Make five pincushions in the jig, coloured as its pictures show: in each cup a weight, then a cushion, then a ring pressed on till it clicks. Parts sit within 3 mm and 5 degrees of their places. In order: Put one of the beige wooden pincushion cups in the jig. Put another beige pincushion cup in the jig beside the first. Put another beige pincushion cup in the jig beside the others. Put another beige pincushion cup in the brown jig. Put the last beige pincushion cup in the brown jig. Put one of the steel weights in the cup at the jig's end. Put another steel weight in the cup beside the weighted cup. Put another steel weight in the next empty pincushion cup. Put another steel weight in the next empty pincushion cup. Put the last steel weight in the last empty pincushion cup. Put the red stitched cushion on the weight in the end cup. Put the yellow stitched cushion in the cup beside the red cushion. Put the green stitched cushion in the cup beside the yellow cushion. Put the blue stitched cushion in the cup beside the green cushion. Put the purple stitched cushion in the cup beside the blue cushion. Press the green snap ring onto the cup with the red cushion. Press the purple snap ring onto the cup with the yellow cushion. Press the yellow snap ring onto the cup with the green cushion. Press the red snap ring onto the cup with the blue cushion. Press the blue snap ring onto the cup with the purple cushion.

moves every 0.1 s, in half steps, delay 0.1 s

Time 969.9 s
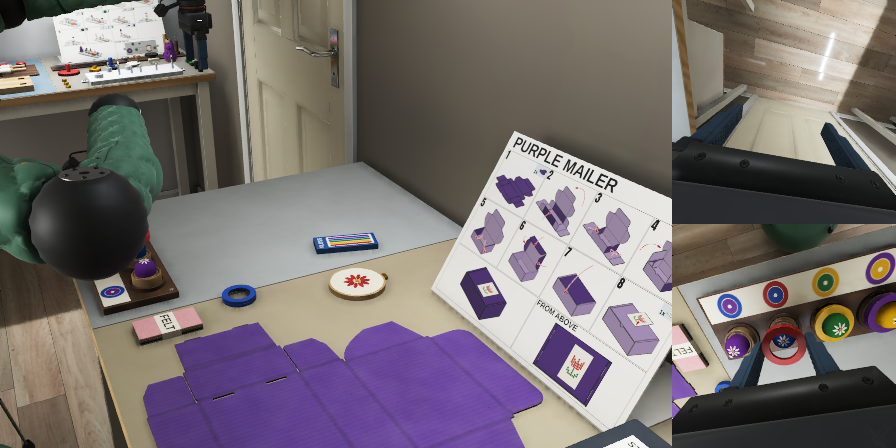C526 R409650542500600500455500589057e435585420 L410612716500600500455500590110e285575728

hold
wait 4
R500498500
hold
hold
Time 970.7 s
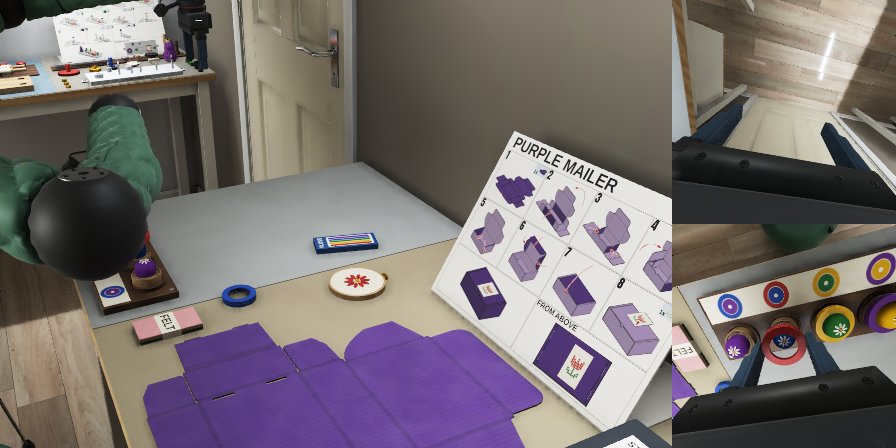C526 R409650542500600500455500589057e435585420 L410612716500600500455500590110e285575728

hold
R497510499
R497522499
R499528498
R499530498
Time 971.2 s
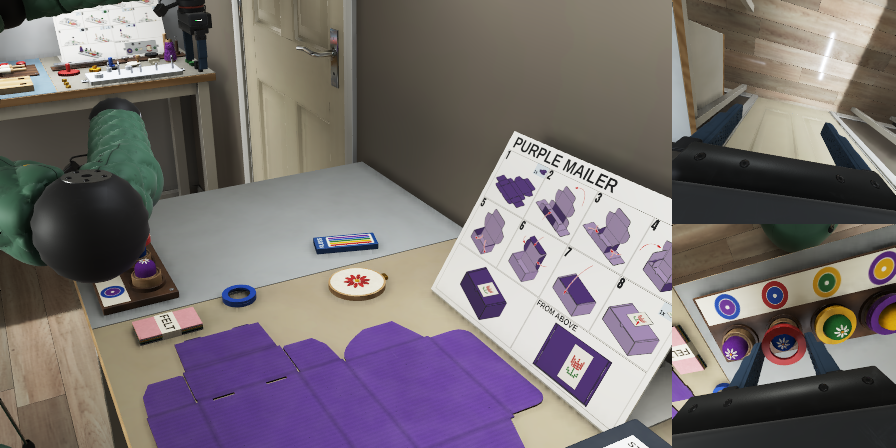C526 R409653543500600499455501589057e436586420 L409612716500600500455500590110e285575728

R499526498
R497520499502500499500
R499516498
R497520499
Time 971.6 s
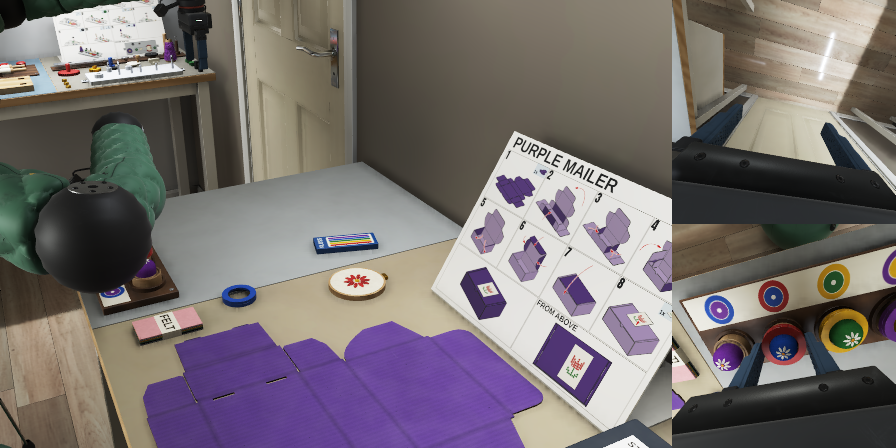C526 R409658542500600500455501589057e436589421 L410612716500600500455500590110e285575728

R499520498
R499526498
R499528498
R499522498
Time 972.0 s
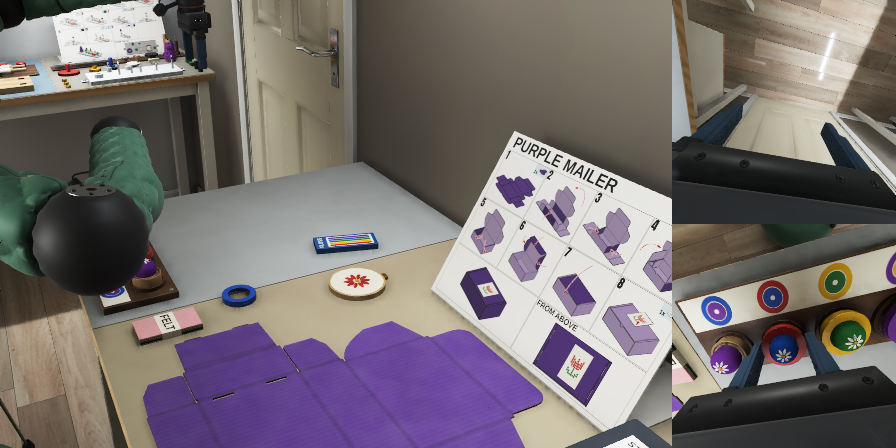C526 R409659543501600500455500590057e436590420 L409612716500600500455500590110e285575728

R499506498
R499492498e503494505
R497486499e504488503
R496482497
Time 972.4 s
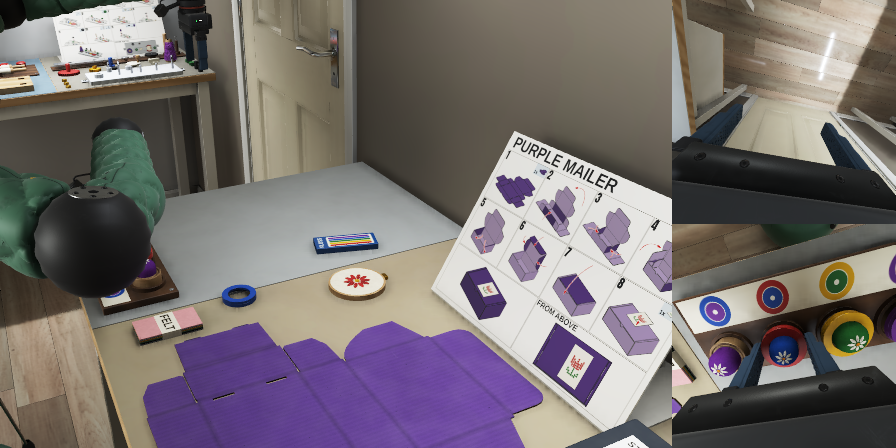C526 R409660543500600500455500589056e436590421 L410612716500600500455500590110e285575728

R496484497
hold
hold
hold
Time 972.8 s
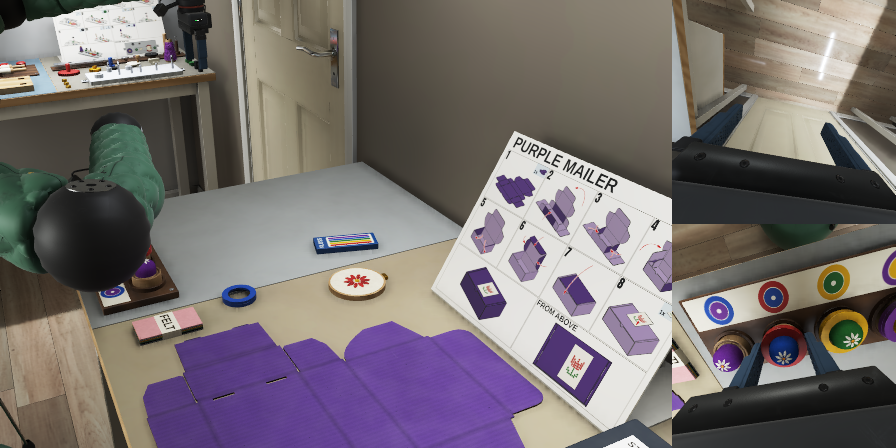C526 R408658542500600500455500589056e436588420 L409612716500600500455500590110e285575728

R499508498
R499516498500500500514
R499512498
hold
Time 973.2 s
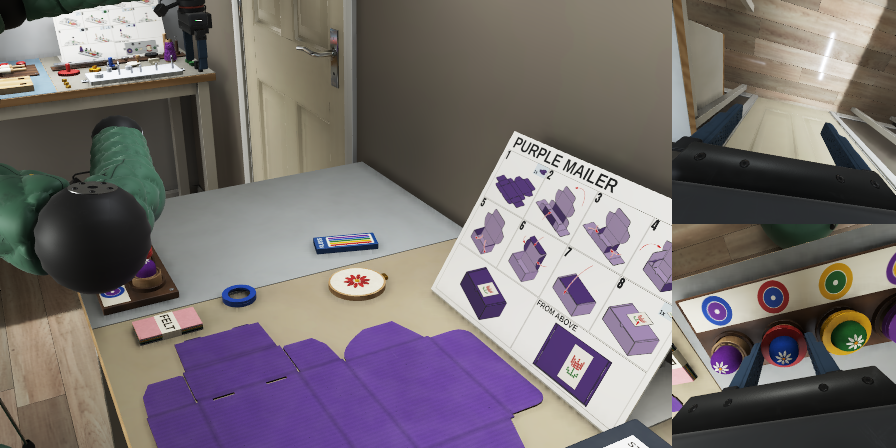C526 R409660542500600500455500589056e436589420 L410612716500600500455500590110e285575728

hold
R499496498
R499480498
R501462497
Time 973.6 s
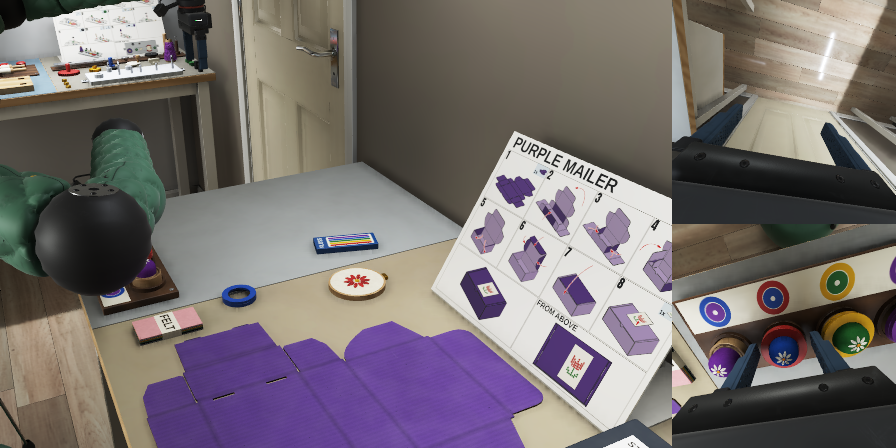C526 R409660542500600500455500589070e436589420 L409612716500600500455500590110e285575728

R510442493
R526434486
R557450471
R585474456e467490443
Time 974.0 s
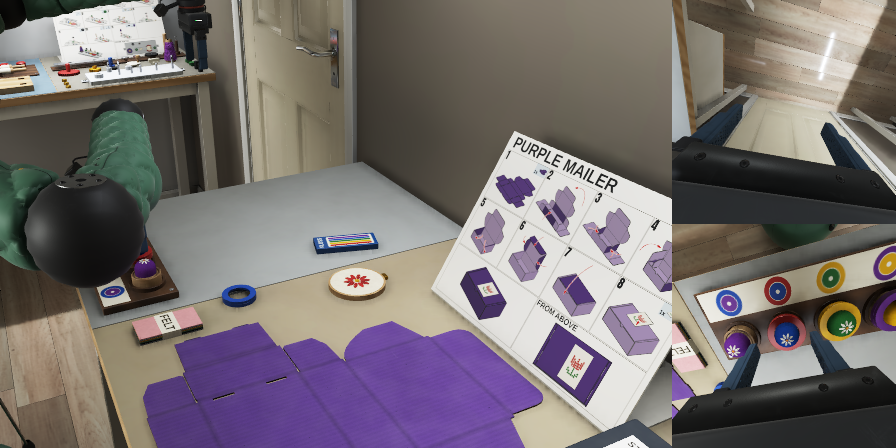C526 R411650541500600500455500589070e434585418 L410612716500600500455500590110e285575728

R599492447e465498448
R605496447e468504455
R603500447e472506464
R604498449e478504471
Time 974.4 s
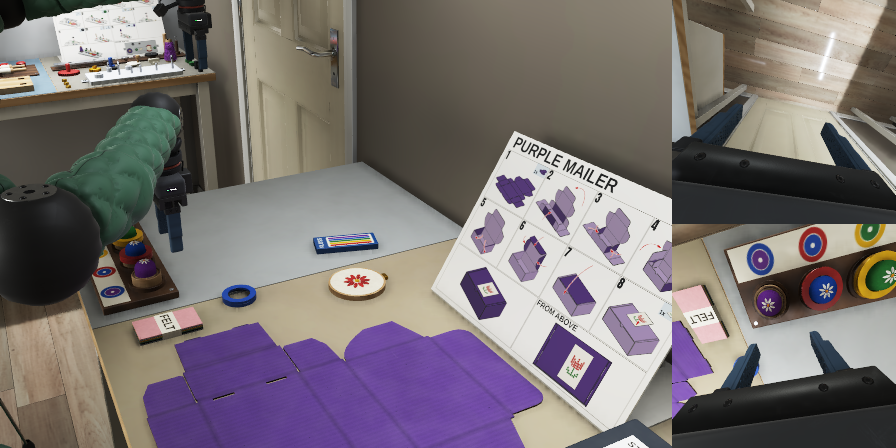C526 R431647532500600500455500589070e426584406 L409612715500600500455500590110e285575728

R602498448e481506474
R594502452e489502485 Le513502499
R573520462
R547534478
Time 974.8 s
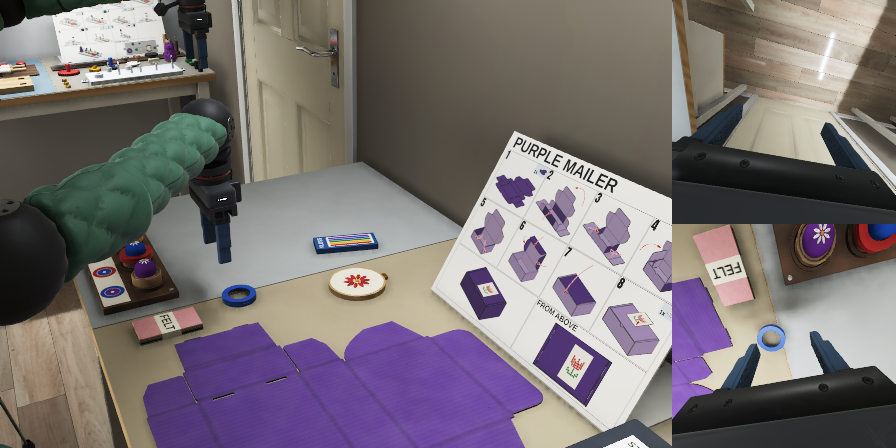C526 R452647521500600500455500589070e421584398 L410612715500600500455500590110e284574728

R522530490
R505522496
R499510498
R498502501
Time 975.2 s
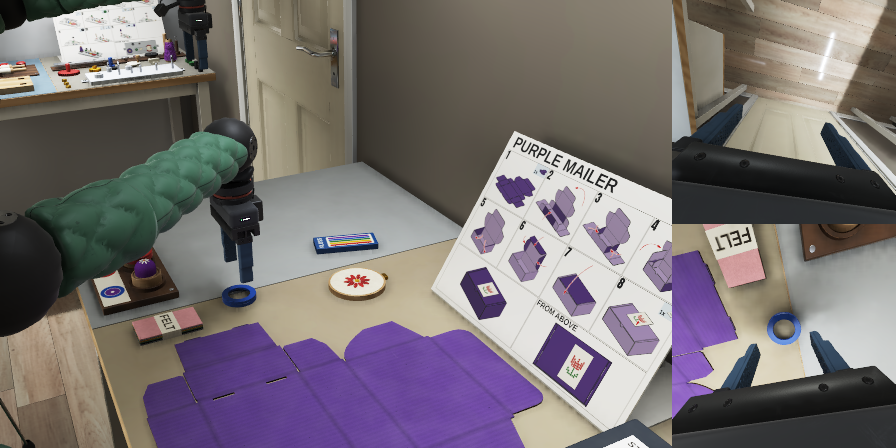C526 R459654518500600500455500589070e420587398 L410612715500600500455500590110e285575728

hold
hold
R497498499
hold
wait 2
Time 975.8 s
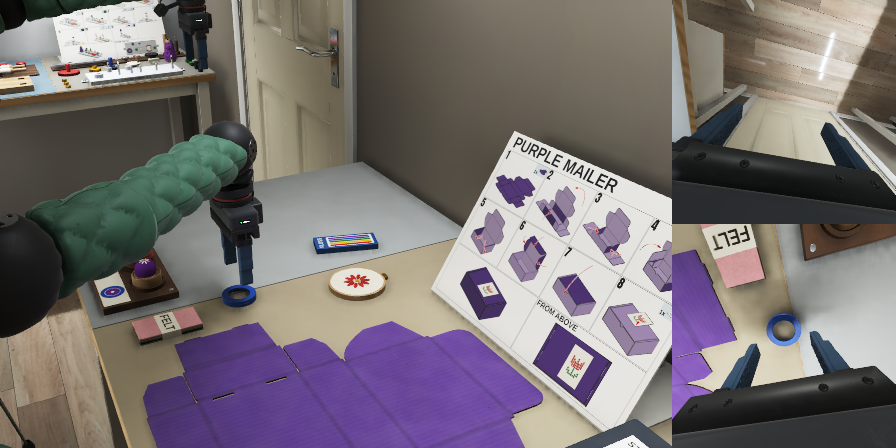C526 R459655518500600500455500589070e420587398 L410612715500600500455500590110e285575728

R496512497
R495526498
R495538498
R496540500
R497534499
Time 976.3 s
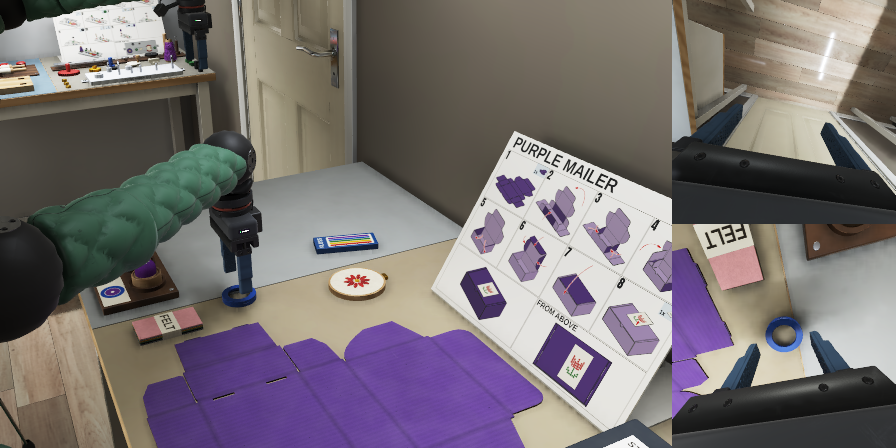C526 R458660518500600500455500589070e420589398 L410612715500600500455500590110e285575728

R497526499
R497516499
R498506501
hold
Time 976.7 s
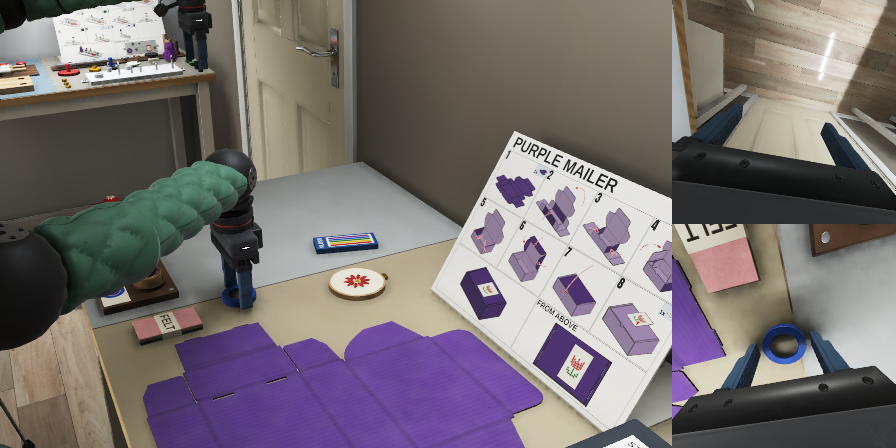C526 R458666518500600500455500589070e420591398 L410612715500600500455500590110e285575728

hold
R499498498500500500460
R499498498500500500460
R497498499500500500460
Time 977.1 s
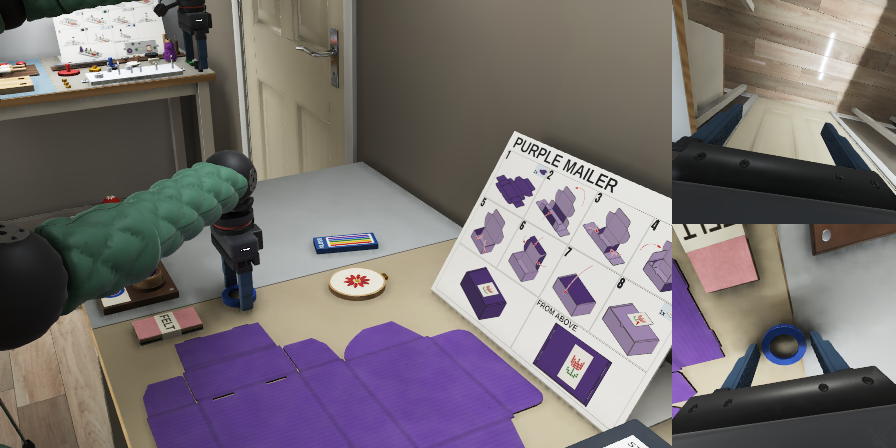C526 R458667518500600500455500589067e420591398 L410612715500600500455500590110e285575728

R498496501500500500460
R498494501500500500490
R497482499500500500490
R496464500500500500490e506486504
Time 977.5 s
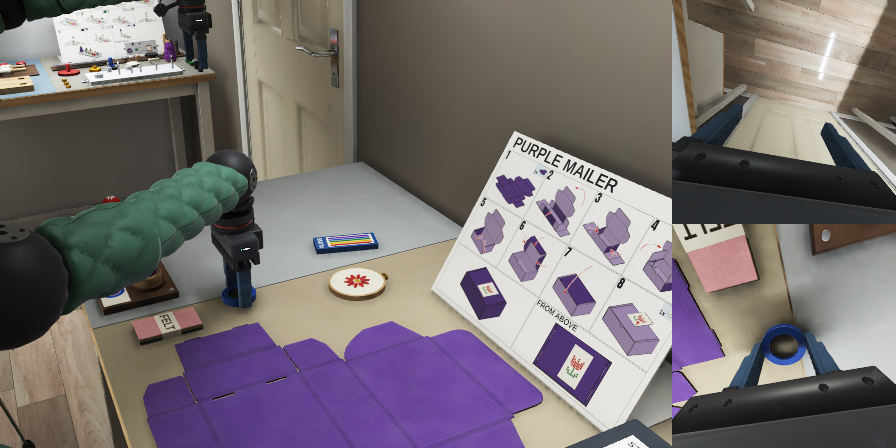C526 R458666518500600500455500589056e421591398 L410612715500600500455500590110e285575728

R492440502
R481422502
R454416506
R428426511
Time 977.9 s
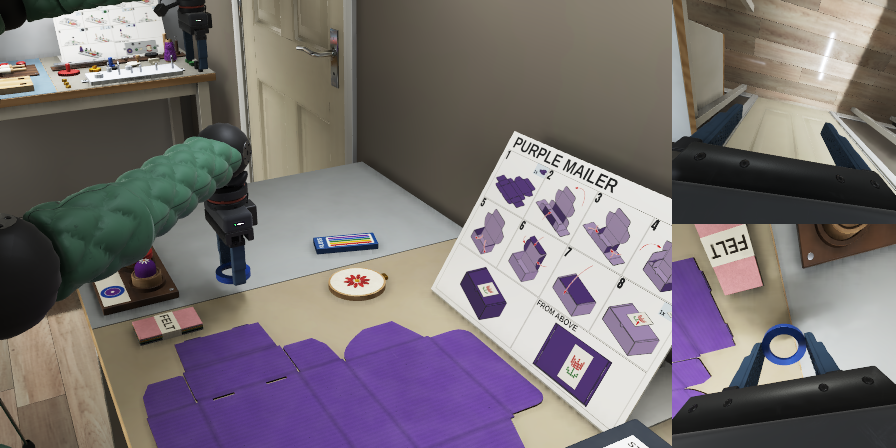C526 R455653518500600500455500589056e420587397 L410612715500600500455500590110e285576728

R406452517
R394476519e508492507
R386492520e512492516
R389500518
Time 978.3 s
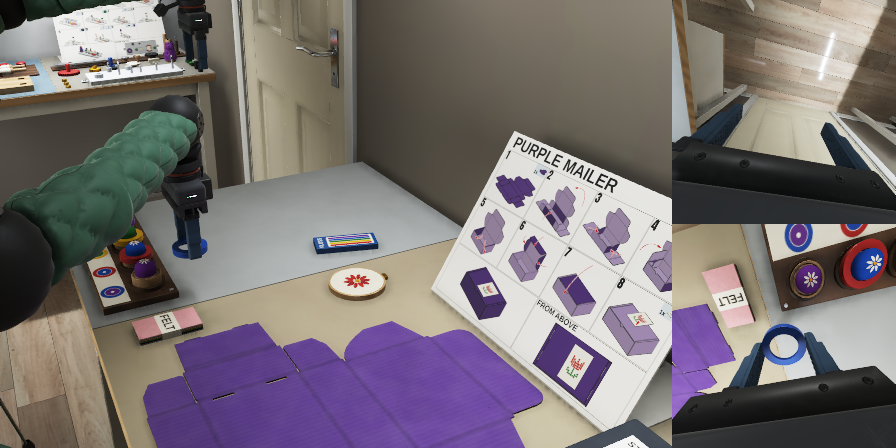C526 R435645522500600500455500589056e419585396 L410612715500600500455500590110e285575728

R410512515
R433516512
R460520505
R481518502
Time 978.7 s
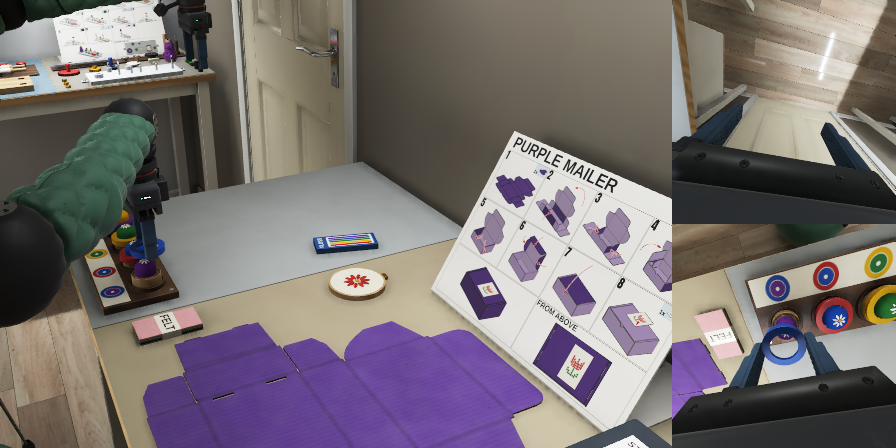C526 R418648525500600500455500589056e421585399 L410612716500600500455500590110e285576728

hold
R497502499
hold
R499500498
hold
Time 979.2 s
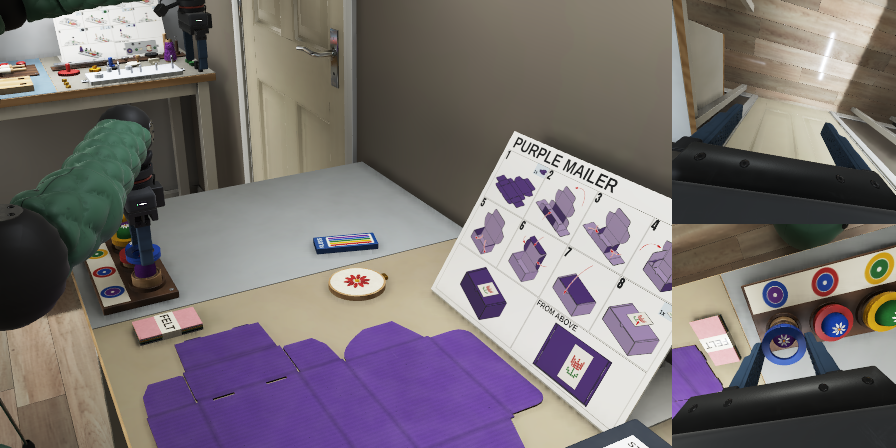C526 R417650525500600500455500589056e421586399 L410612715500600500455500590110e285576728

hold
hold
R497508499
R497520499
R497530499
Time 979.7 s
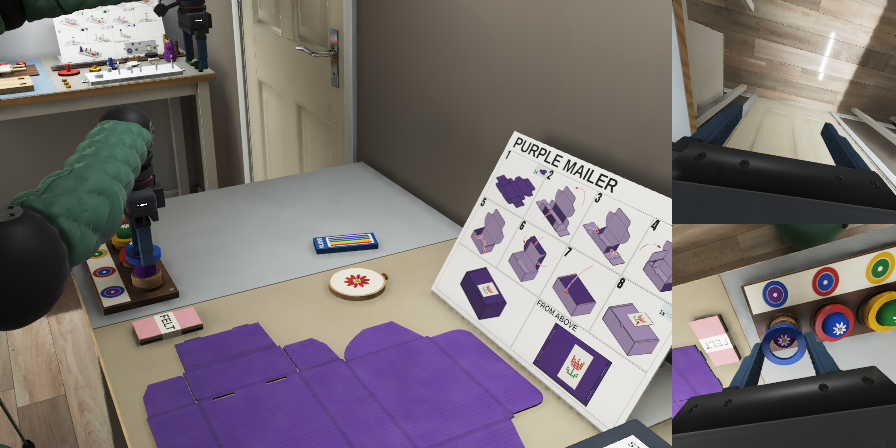C526 R418650525500600500455500589056e421586399 L410612716500600500455500590110e285576728

R499530498
R500526500
R498520501
R497518499
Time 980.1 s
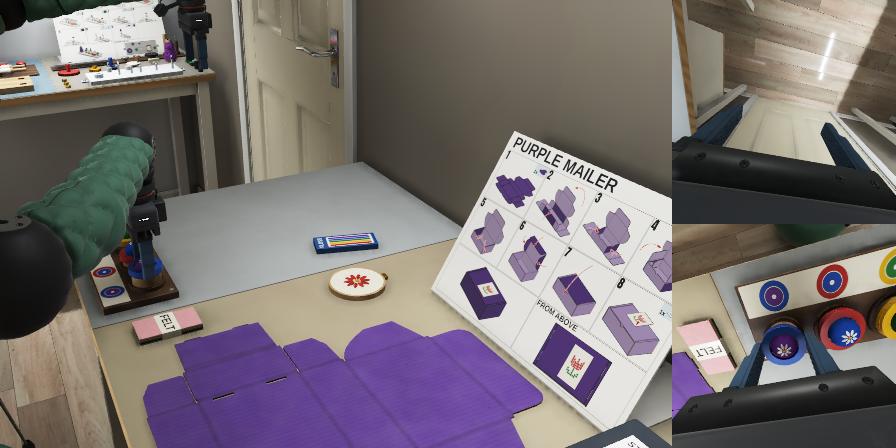C526 R417657525500600500455500589056e422589400 L410612716500600500455500590110e285576728

R499516498e506504508
R499518498e507502510
R499524498
hold
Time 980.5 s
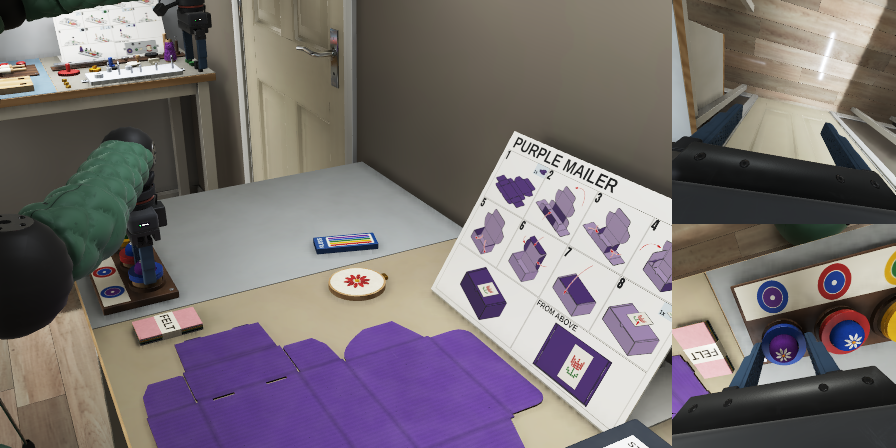C526 R417659525500600500455500589056e422589400 L409612716500600500455500590110e285575728

hold
R499510498
R499498498
R499492498
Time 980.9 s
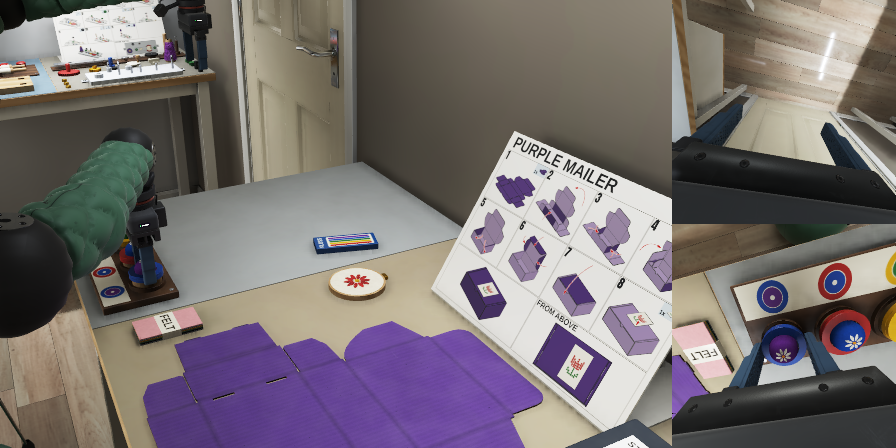C526 R417659525500600500455500589056e422589400 L409612716500600500455500590110e285575728

R498488496
R496488497
hold
hold
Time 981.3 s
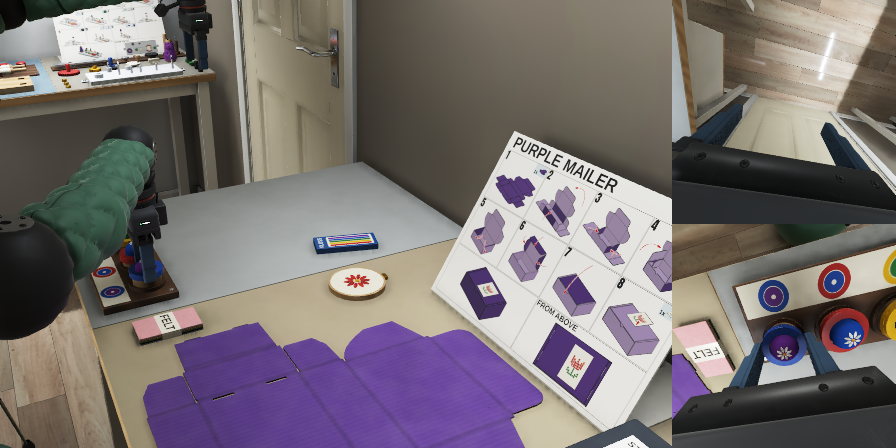C526 R417658525500600500455500589056e422589400 L410612716500600500455500590110e285575728

hold
R500490500
R499486498
R497496499
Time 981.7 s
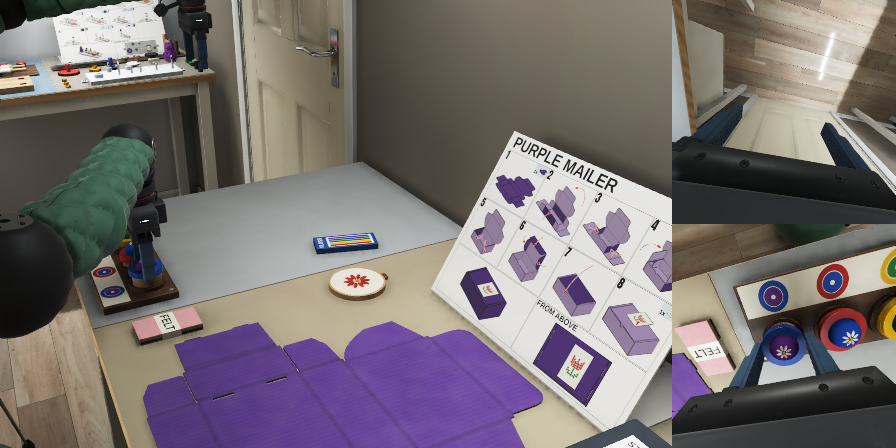C526 R417657525500600500455500589056e422588400 L410612716500600500455500590110e285575728

R497512499
R498516501
R499510498500500500510
R497506499
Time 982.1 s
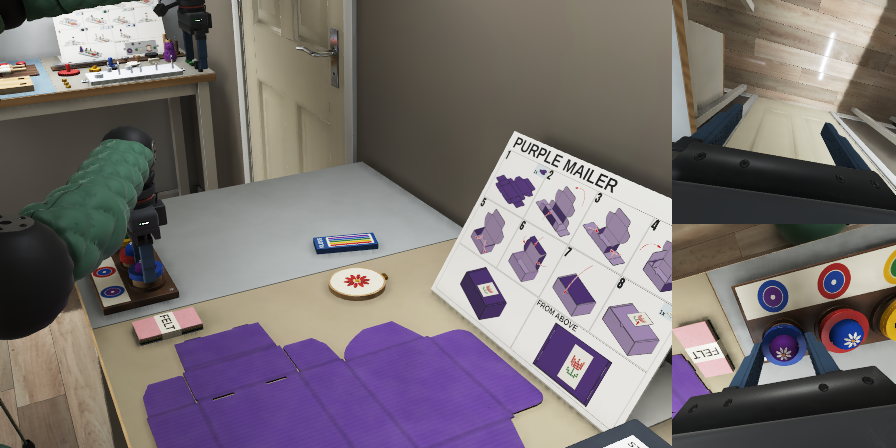C526 R417659525500600500455500589056e422589400 L410612716500600500455500590110e285575728

hold
hold
R499496498
R499484498
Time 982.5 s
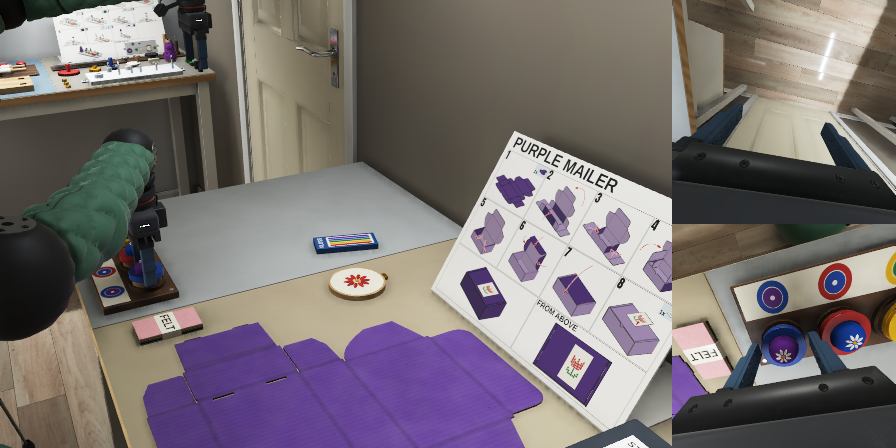C526 R417659525500600500455500589066e422589400 L410612716500600500455500590110e285575728

R499474498
R497478499
hold
hold
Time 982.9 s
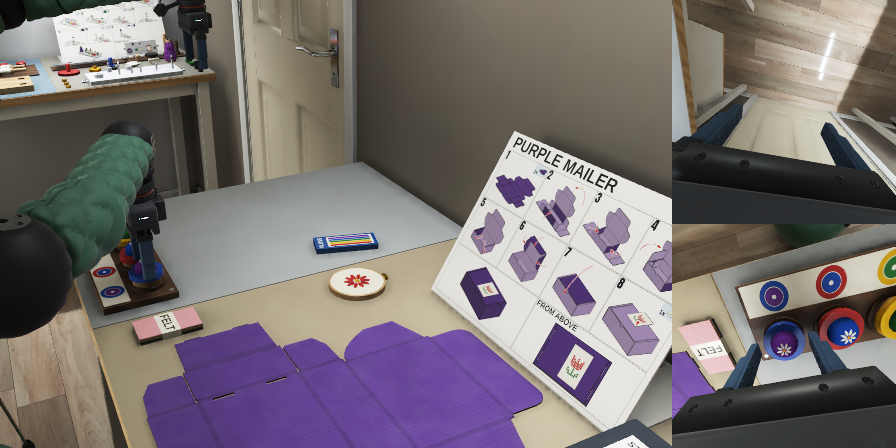C526 R417656525500600500455500589066e422588400 L410612715500600500455500590110e285575728

R500498500500500500473
hold
hold
hold
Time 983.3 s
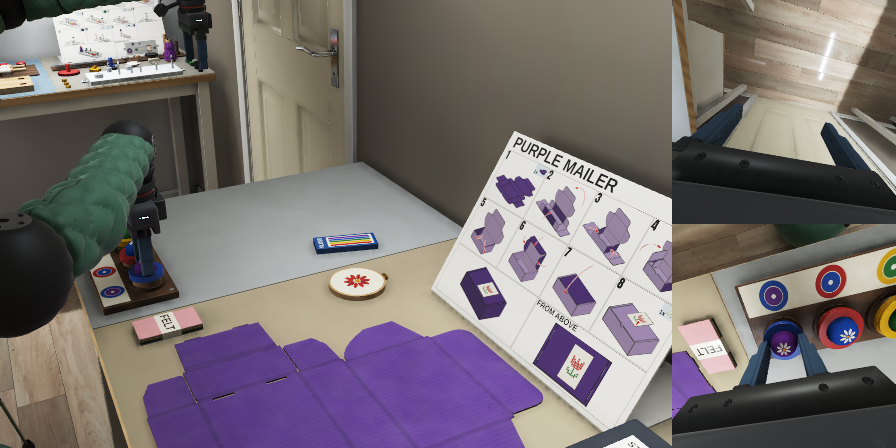C526 R417656525500600500455500589039e422588400 L410612716500600500455500590110e285575728

hold
R497504499
R497510499
R499514498
R499520498
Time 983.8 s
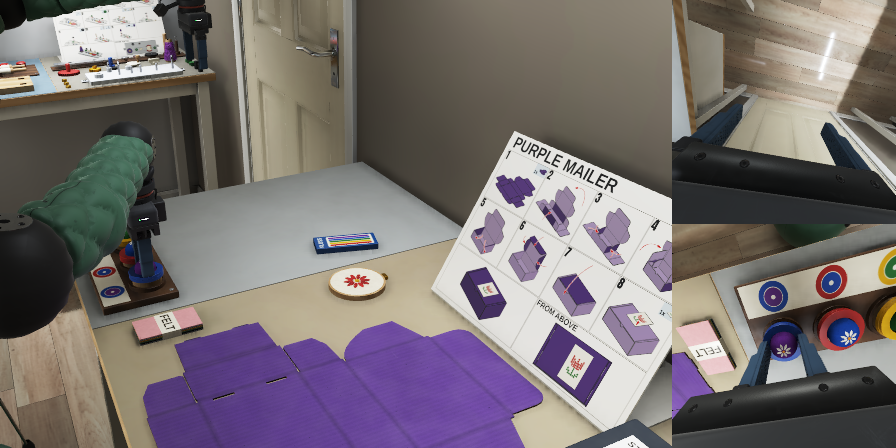C526 R417657525500600500455500589039e422589400 L409612716500600500455500590110e285575728

R499528498
R499534498e508508507
R499536498
R499532498
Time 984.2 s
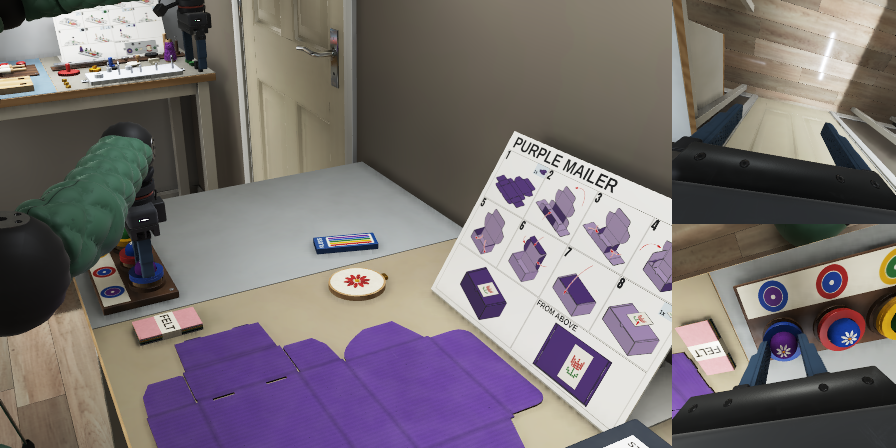C526 R417657525500600500455500589039e422588400 L409612716500600500455500590110e285575728

R499522498
R498508496
R498498496
R498490496502500499527
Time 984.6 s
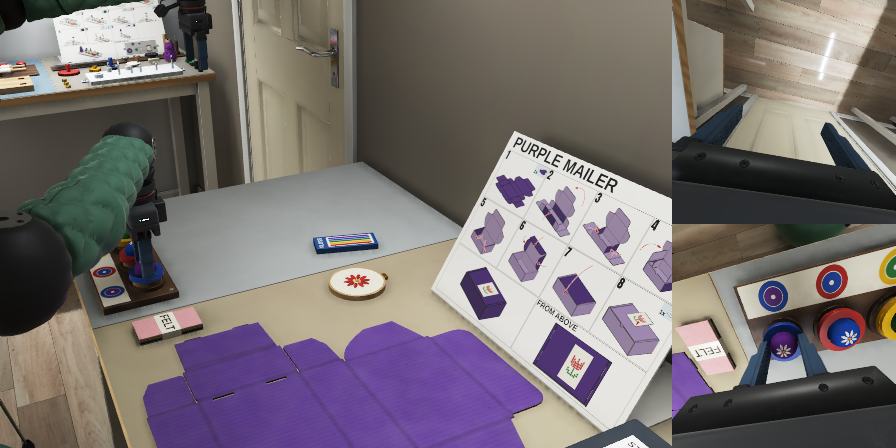C526 R417657525500600500455500589039e422588400 L410612716500600500455500590110e285576728

hold
hold
R497496499
R498498501
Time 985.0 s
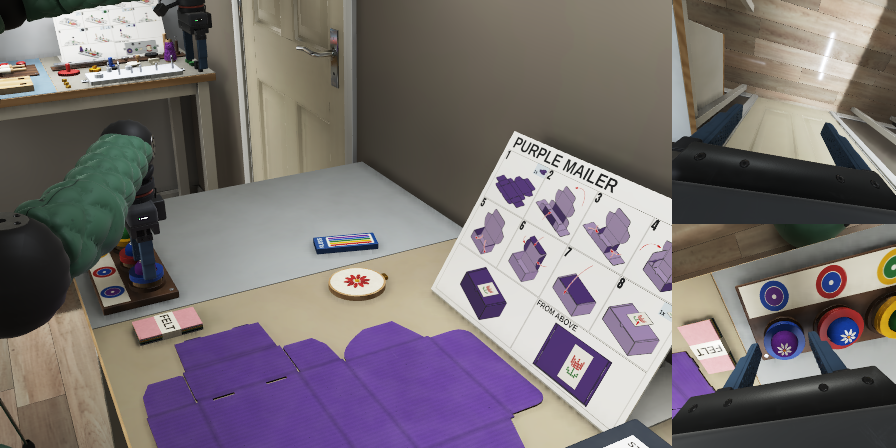C526 R417656525500600500455500589066e421588399 L409612715500600500455500590110e285575728

R498508501
R497518499
R499516498
R499508498
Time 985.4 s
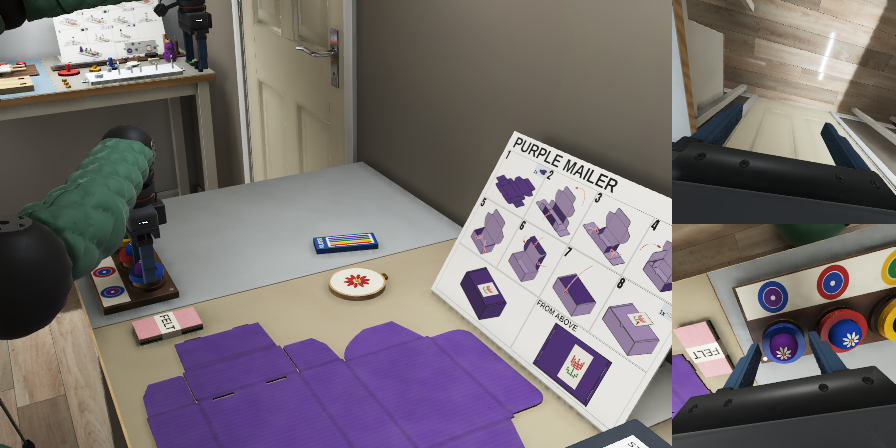C526 R417658525500600500455500589066e422589400 L410612716500600500455500590110e285575728

hold
hold
R500498500500500500460
R500498500500500500460
R497498499500500500460
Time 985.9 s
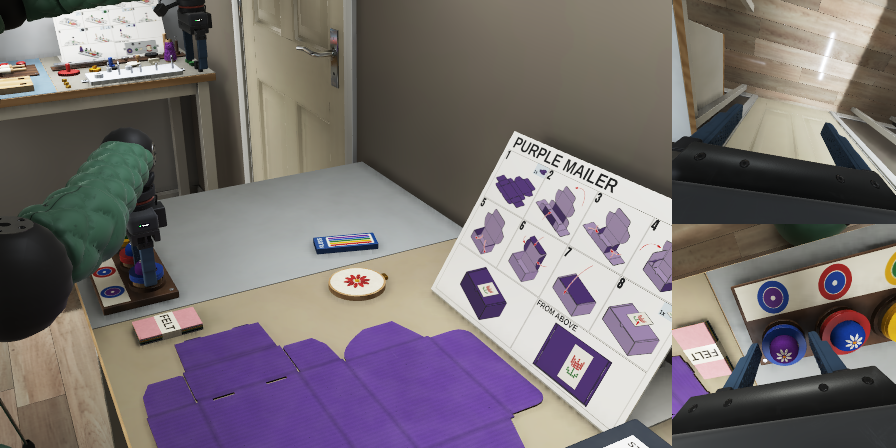C526 R417659525500600500455500589066e422589400 L410612715500600500455500590110e285575728

R497498499500500500460
R499498498500500500490
R499494498500500500490
R499488498500500500490
hold
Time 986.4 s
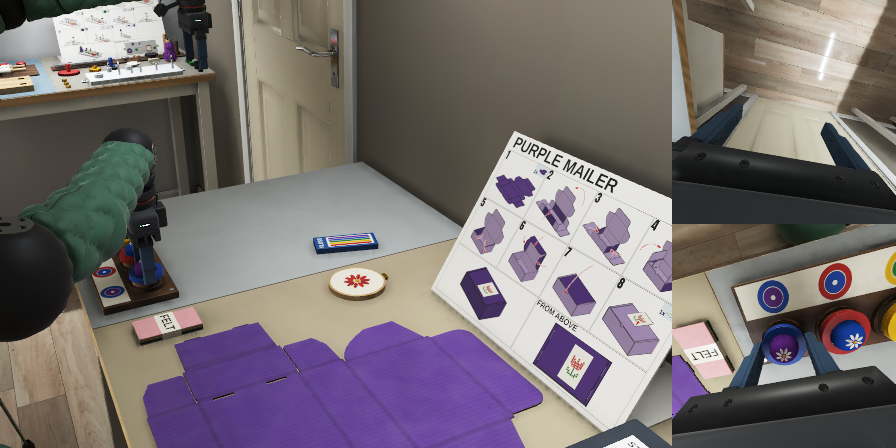C526 R417659525500600500455500589056e422589400 L410612715500600500455500590110e285575728

hold
hold
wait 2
R497502499
R497508499500500500514
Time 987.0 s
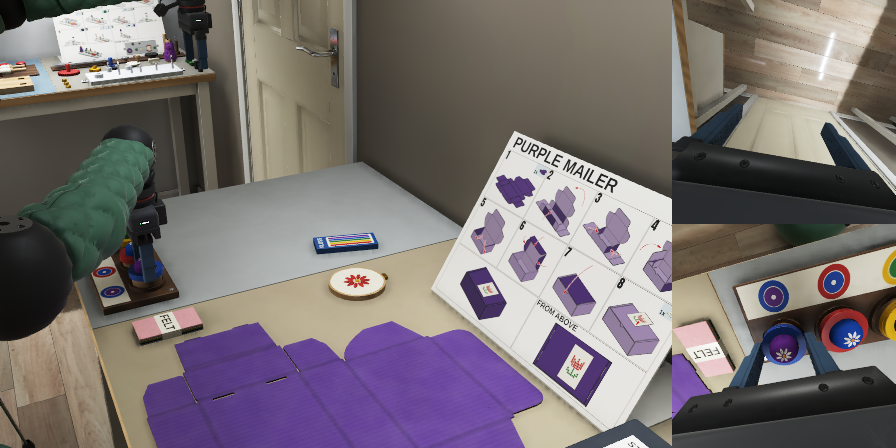C526 R417658525500600500455500589056e422589400 L410612716500600500455500590110e285575728

hold
hold
hold
hold
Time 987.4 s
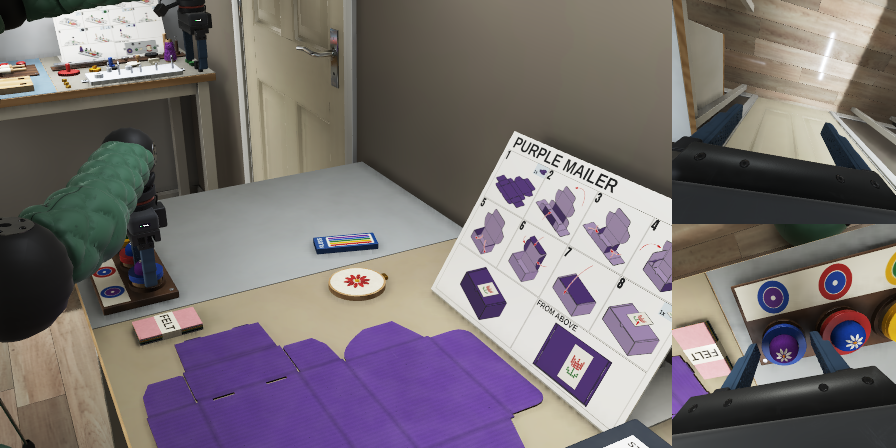C526 R417659525500600500455500589070e422590400 L410612716500600500455500590110e285575728

R498486501
R497468499
R499448498e504478503 Le514502498
R502434499
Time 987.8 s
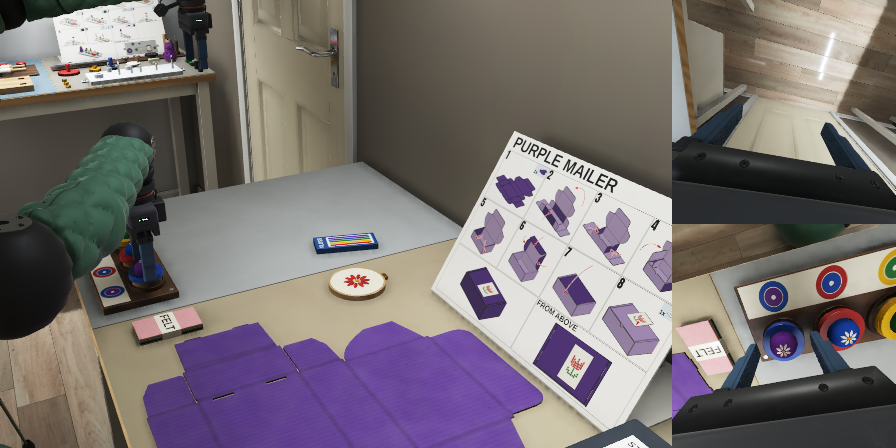C526 R417655525500600500455500589070e422589400 L410612716500600500455500590110e285575728

R507422506
R515416508
R520418510
R517432508
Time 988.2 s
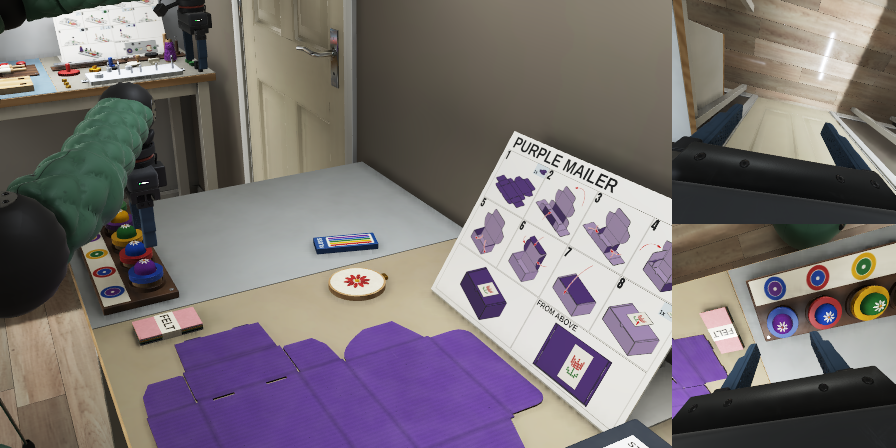C526 R420639526500600500455500589070e422583400 L410612716500600500455500590110e285575728

R513446505e509476515
R511460504
R505474502
R501486502
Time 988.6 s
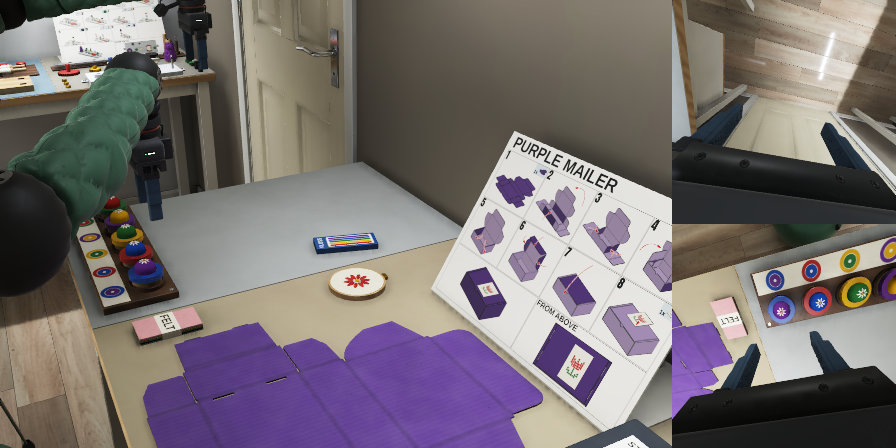C526 R423629528500600500455500589070e422578401 L410612716500600500455500590110e285575728

R500492500
hold
hold
hold
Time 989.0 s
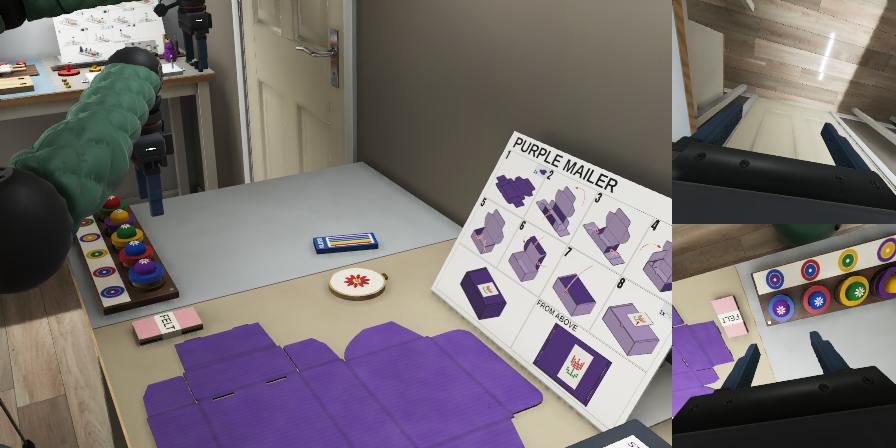C526 R423628528500600500455500589070e423578402 L410612716500600500455500590110e285575728

hold
hold
hold
hold
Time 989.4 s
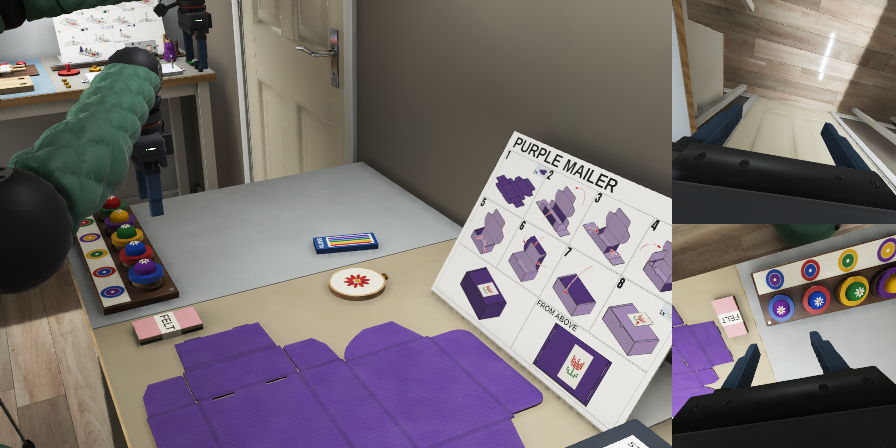C526 R423628528500600500455500589070e423578402 L410612716500600500455500590110e285575728

hold
hold
hold
hold
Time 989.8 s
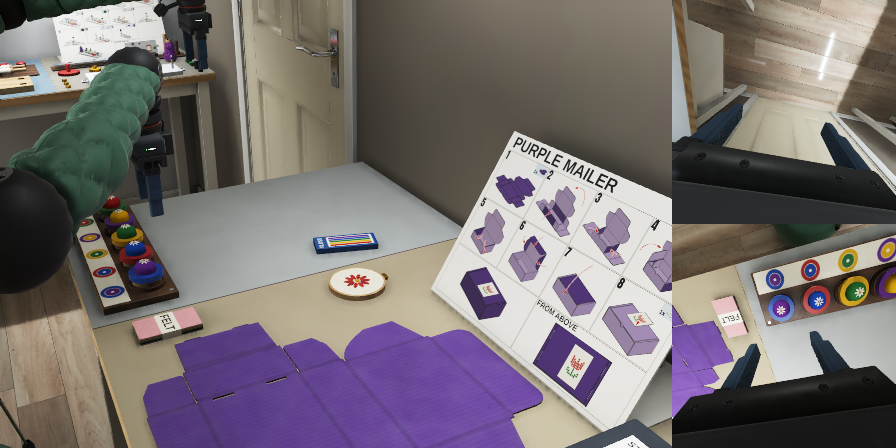C526 R423628528500600500455500589070e423578402 L410612716500600500455500590110e285575728

done
